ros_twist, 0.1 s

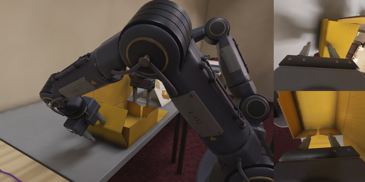R 508 -127 92, 1 1 -100, 100 2 1, 61. L 500 195 82, 1 -64 -77, 1 -77 64, 60. Base. Camera 93 635 396, 48 -83 -28, -86 -51 5

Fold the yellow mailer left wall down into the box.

right_twist: {linear: {x: 0.001, y: 0.007, z: 0.000}, angular: {x: 0.00, y: 0.00, z: 0.00}}
right_gripper: {position: 0.063}
left_twist: {linear: {x: 0.004, y: -0.095, z: 0.009}, angular: {x: -0.15, y: 0.01, z: 0.01}}
left_gripper: {position: 0.057}
cmd_vel: {linear: {x: 0.000, y: 0.000}, angular: {z: 0.00}}
